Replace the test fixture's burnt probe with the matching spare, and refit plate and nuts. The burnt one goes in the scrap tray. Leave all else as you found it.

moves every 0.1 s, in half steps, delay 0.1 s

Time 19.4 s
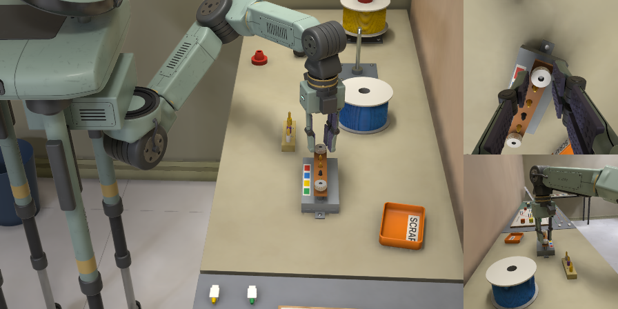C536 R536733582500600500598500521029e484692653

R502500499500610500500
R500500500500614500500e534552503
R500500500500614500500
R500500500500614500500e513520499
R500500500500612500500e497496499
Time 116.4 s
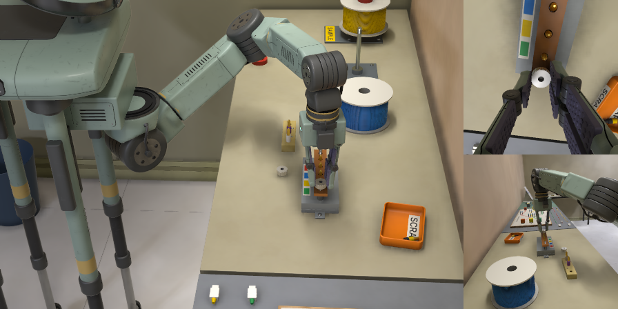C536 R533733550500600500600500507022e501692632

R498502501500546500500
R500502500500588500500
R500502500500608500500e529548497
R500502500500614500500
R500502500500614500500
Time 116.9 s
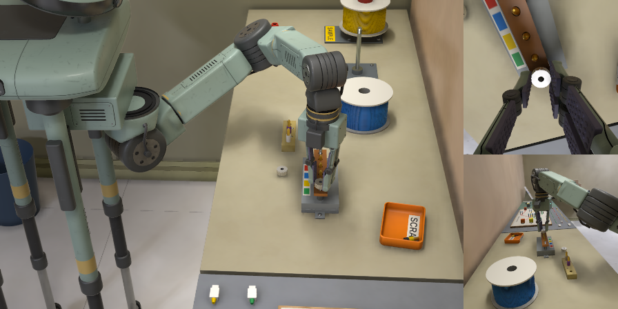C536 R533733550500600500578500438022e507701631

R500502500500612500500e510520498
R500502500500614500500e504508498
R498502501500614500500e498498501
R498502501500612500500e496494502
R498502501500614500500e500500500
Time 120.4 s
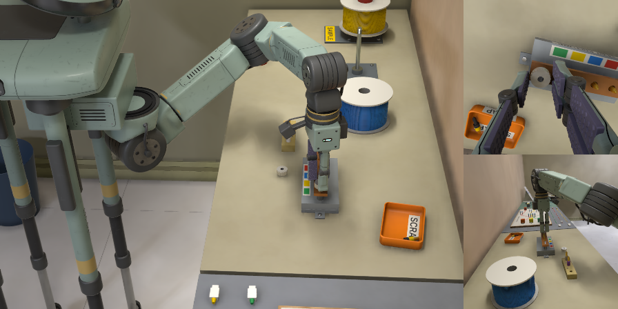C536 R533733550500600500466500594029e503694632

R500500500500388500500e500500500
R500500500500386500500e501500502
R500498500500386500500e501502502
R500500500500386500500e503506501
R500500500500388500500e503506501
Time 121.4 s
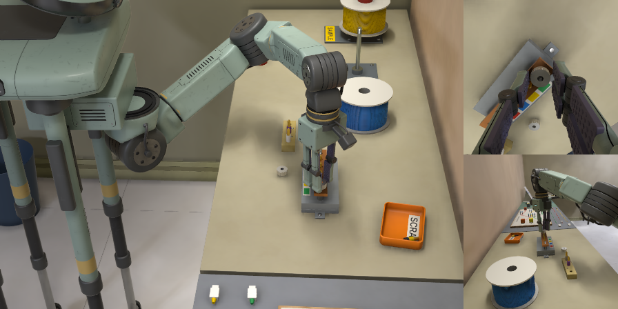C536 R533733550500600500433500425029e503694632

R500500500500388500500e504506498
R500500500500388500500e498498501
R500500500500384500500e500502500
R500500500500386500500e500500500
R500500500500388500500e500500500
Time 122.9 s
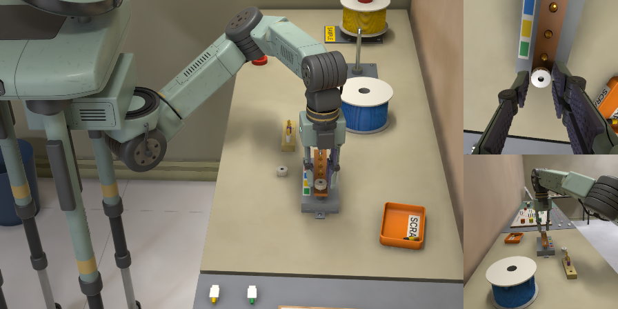C536 R533733550500600500600500507029e501691632

R500502500500496500487
hold
R500500500500508500500
R500500500500546500500
R500500500500582500500
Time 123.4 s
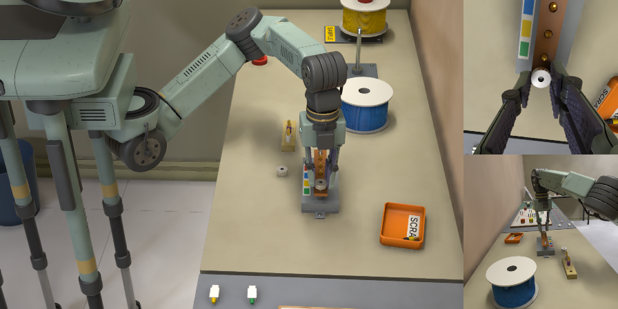C536 R533733550500600500600500496023e501692632

R500500500500602500500
R500500500500602500500e528546495
R500500500500604500490
R500500500500606500500
R500500500500604500500e506512498
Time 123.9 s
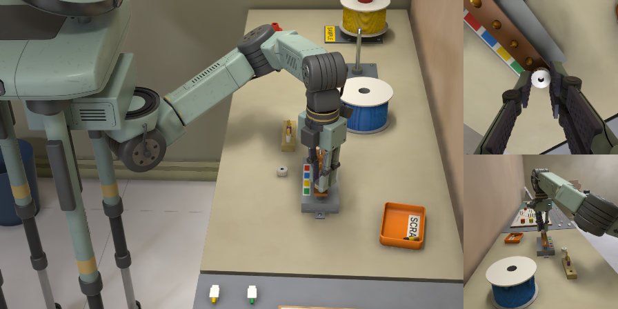C536 R533733550500600500555500417022e508703631

R500500500500604500500e502504499
R500500500500604500500e498496501
R498500501501606502500e502502499
R498500501500604500500e498496501
R498500501500604500500e501500497
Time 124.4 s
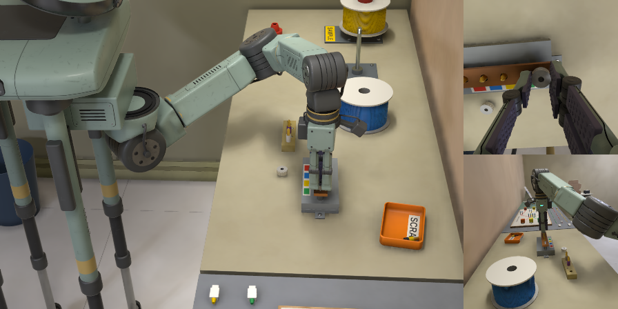C536 R534733550500600500464500407022e508703631

R498500501501604502500e499498498
R498500501501606502500e501502497
R498500501500606500500e498496501
R498500501500606500500e502502499
R498500501502602499500e500498500
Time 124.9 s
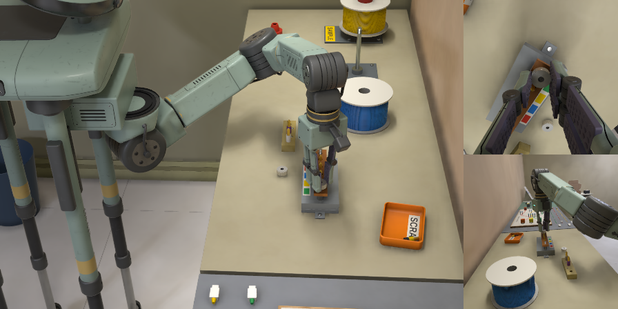C536 R534733550500600500403500475022e508703631

R498500501502606499500e502502499
R498500501500606500500e498498501
R499500503500606500500e500502500
R499500503502604499500e498496501
R499500503500604500500e502502499
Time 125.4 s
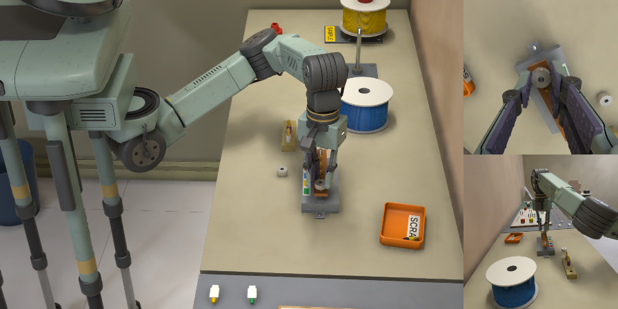C536 R533733549500600500424500565022e508703630

R501500502500604500500e498498501
R501500502500598500510
R501500502500560500507
hold
R497500499500504500500
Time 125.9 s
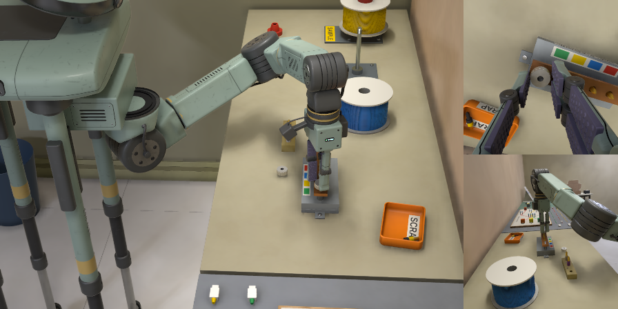C536 R534733550500600500480500598029e509705630

R499500498500494500500
R500500500500454500500
R500500500500412500500
R500500500500390500500e473450507
R500500500500386500500
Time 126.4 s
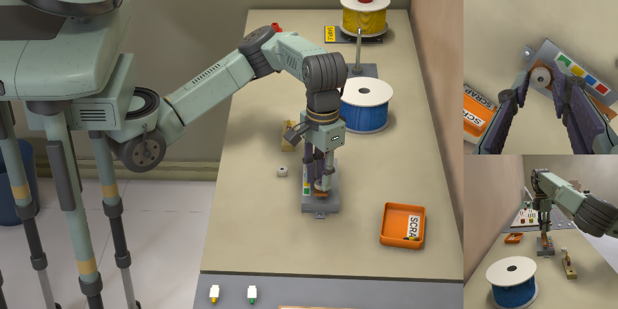C536 R533734550500600500434500575029e506699631

R501498502500384500500e482468503
R500498500500388500500e492486501
R500500500500388500500e500500500
R500500500500386500500e498500501
R500500500500388500500e500500500
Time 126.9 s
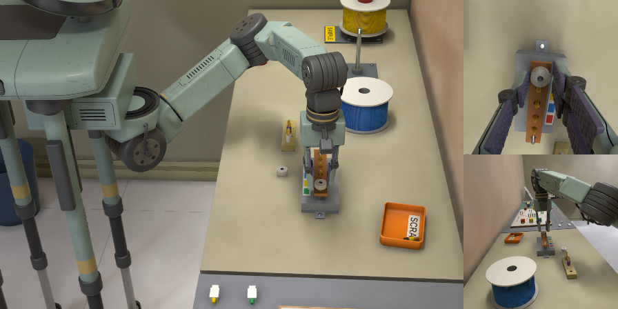C536 R533733550500600500402500480029e503695632

R500500500500386500500e500502500
R500500500500388500500e498498501
R500500500500388500500e500500500
R500498500500388500500e500498500
R500500500500388500500e500500500
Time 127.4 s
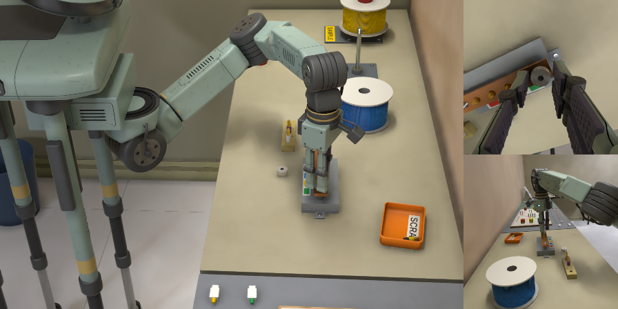C536 R533733550500600500468500405029e503694632

R500500500502388499500e502502499
R500500500500386500500e498498501
R500500500500384500500e500502500
R501500502500386500500e498498501
R500500500500388500500e500500500
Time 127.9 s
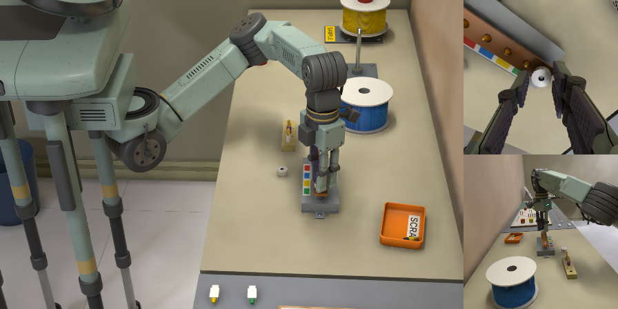C536 R533733550500600500566500425029e503694632

R500500500500388500500
R500502500500386500500e494490500
R500500500500392500500e494488500
R499500498500432500500
hold
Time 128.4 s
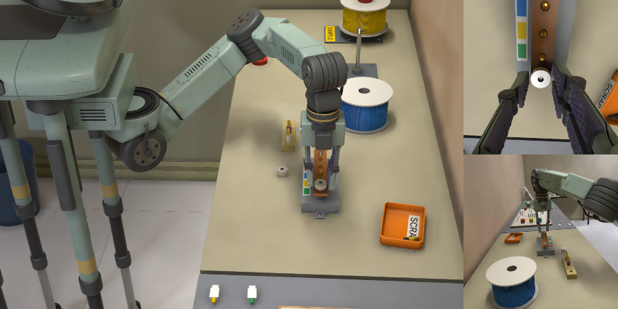C536 R533733550500600500600500505029e501691632

R500500500
hold
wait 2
R500500500500500500487
R500500500500508500500
R500500500500546500500
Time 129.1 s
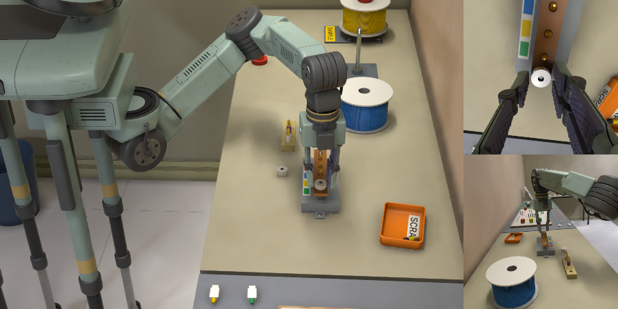C536 R533733550500600500600500505025e501691632

R500500500500586500500e525540498
R500500500500606500500
R500500500500608500500
R500500500500608500500
R500500500500608500490e516528496
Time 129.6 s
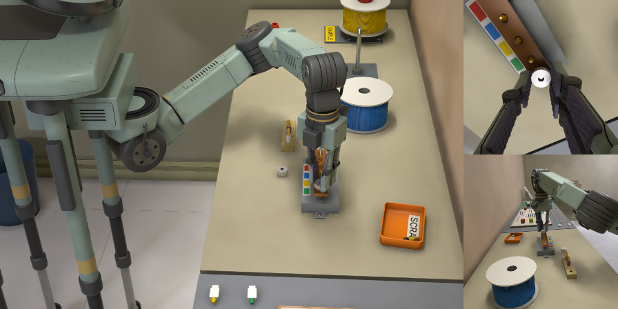C536 R533733550501600500566500425022e507701631

R500500500501610502500e509516496
R500500500501608502500e502504499
R500500500500610500500e502502499
R500500500500610500500e496494502
R500500500500610500500e502502499
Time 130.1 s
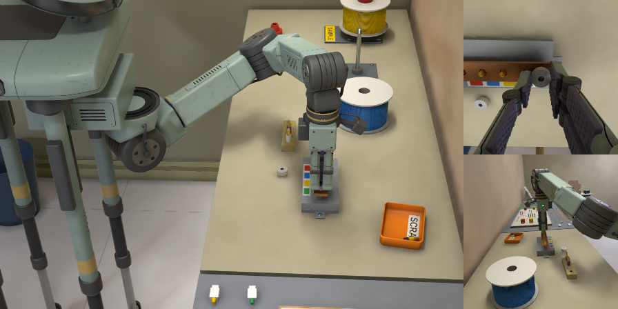C536 R534733550500600500472500404022e508703631

R500500500500608500500e499498498
R500500500500610500500e503504497
R498500501500606500500e500500500
R498500501500608500500e504504498
R498500501500610500500e498496501
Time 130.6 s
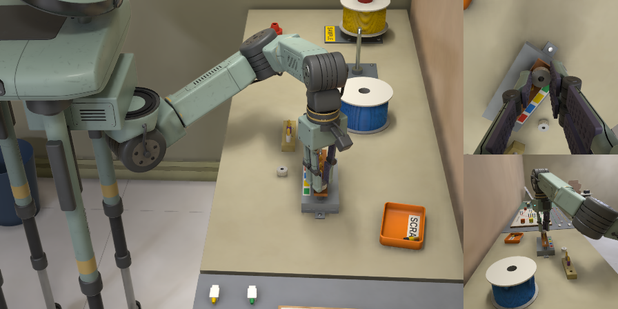C536 R534733550500600500404500471022e508704631

R498500501500610500500e497496499
R498500501500608500500e497494499
R498500501500610500500e502502499
R498500501500610500500e500498500
R498500501500608500500e502504499
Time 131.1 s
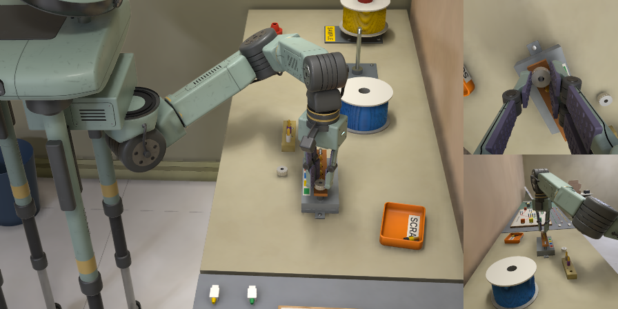C536 R533733549500600500424500565022e508703631

R501500502500608500500e500500500
R501500502500608500500e496494502
R501500502500610500500e498498501
R501500502500610500500e500500500
R501500502500610500500e501504502
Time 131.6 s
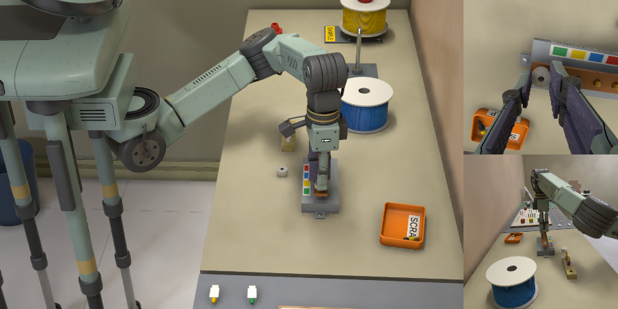C536 R533733550500600500514500599022e508703630

R501500502500608500500e499500503
R501500502500600500510e499500503
R501500502500566500507
hold
hold
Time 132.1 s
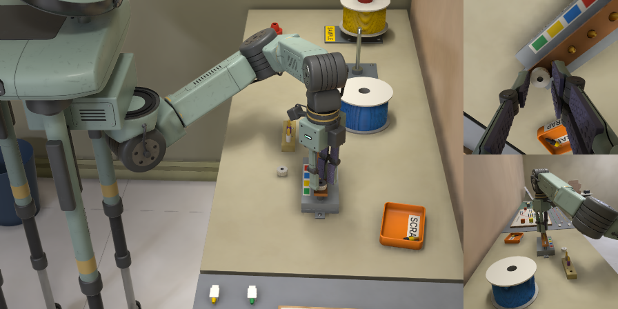C536 R533733550500600500573500568029e508704631

R499500498500492500500
R499500498500454500500
R500500500500412500500
R500500500500392500500e473456509
R500500500500388500500
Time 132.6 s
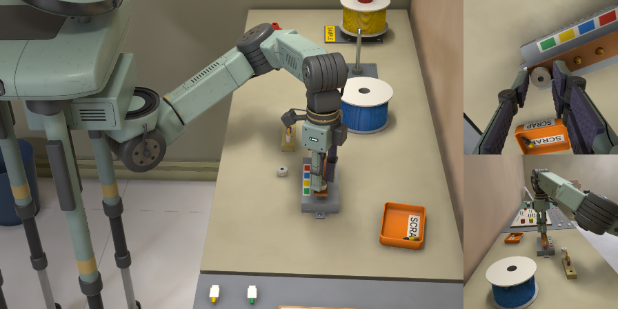C536 R533734550500600500530500596029e505698631

R500500500500386500500e484476504
R500500500499386498500e499502503
R501500502499388498500e501504502
R500500500500386500500e498498501
R500500500500388500500e500498500
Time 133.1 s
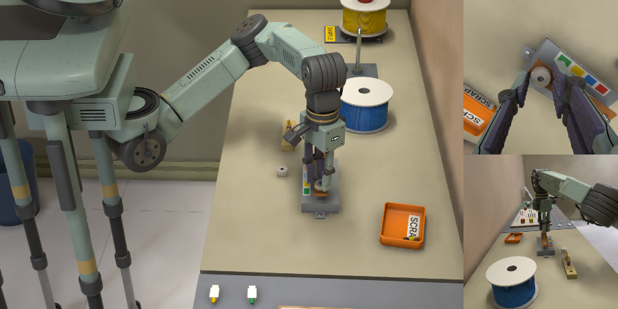C536 R533733550500600500433500574029e503695632

R500500500500388500500e502504499
R500500500500386500500e496496502
R500500500500386500500e498496501
R500498500500388500500e504508500
R500500500500388500500e498500501
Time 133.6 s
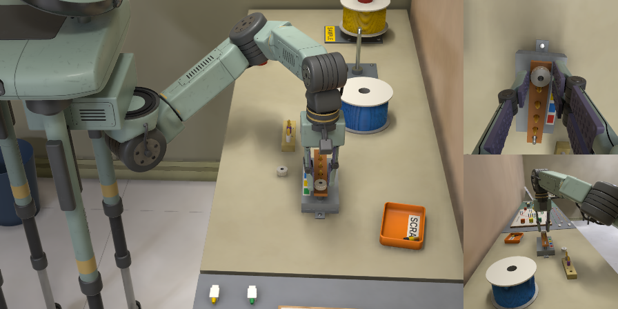C536 R533733550500600500402500480029e503695632

R500500500500388500500e498498501
R500498500500388500500e503504501
R500502500500386500500e501502502
R500502500500386500500e498498501
R500498500500386500500e498498501
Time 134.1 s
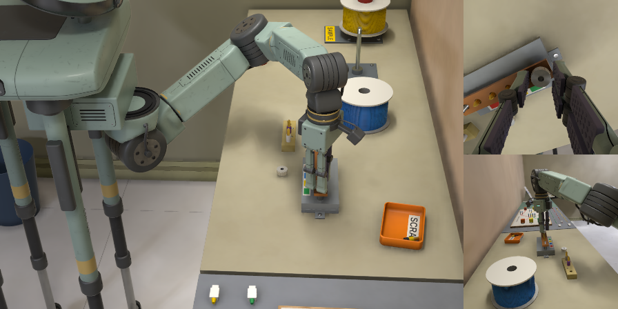C536 R533733550500600500467500406029e503695632

R500500500500388500500e502504499
R500500500500388500500e498496501
R500500500500388500500e498496501
R500500500500386500500e504506498
R500502500500394500500e500500500
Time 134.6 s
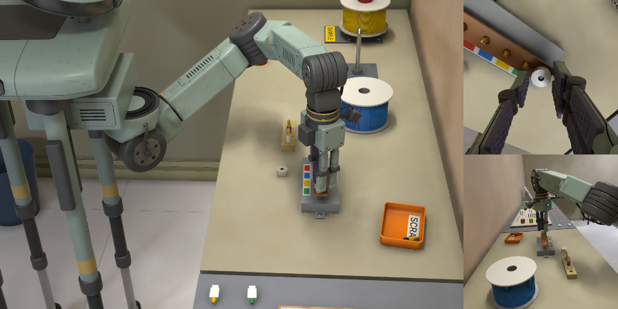C536 R533733550500600500563500422029e503695632

R500500500500432500500
R500498500500474500500
R500500500500496500500
hold
R500500500500508500500
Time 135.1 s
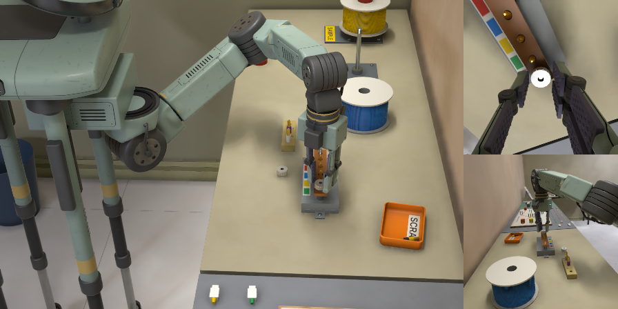C536 R533733550500600500584500445029e502694632

R500500500500538500500
R500500500500572500500
R500502500500590500500e526540494
R500502500500594500500
R500502500500596500500
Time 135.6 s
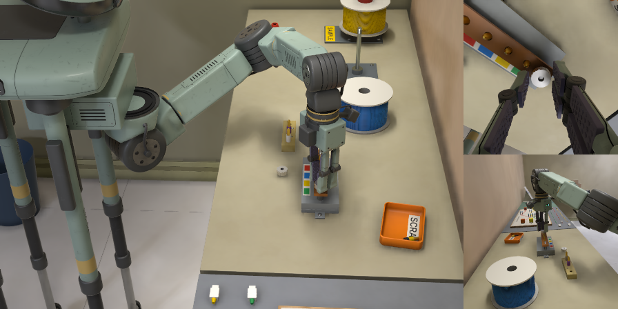C536 R533734550500600500537500407029e507701631

R500500500502594499500e505508496
R500502500502592499500
R500502500500594500500e500502500
R500502500500594500500e500500500
R500502500500586500487
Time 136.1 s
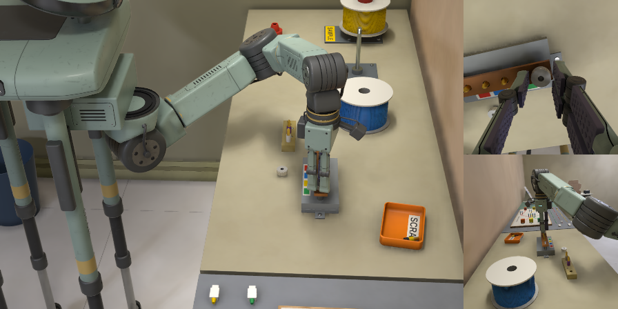C536 R533734550500600500453500412029e508703631

R500502500500554500500e504506498
R502502499500530500500e494490502
R499502498500552500500e496492502
R500502500500588500500e500498500
R500502500500608500500e502504499
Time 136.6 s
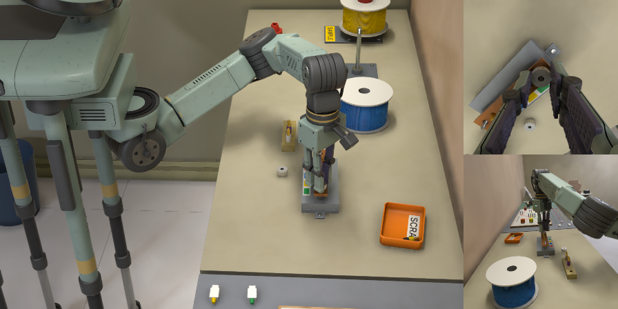C536 R533734550500600500413500451022e508703631

R500502500500612500490e500502500
R499502498501612502500e503504497
R499502498501604502510e496492502
R499502498501566502507
R500500500500524500500
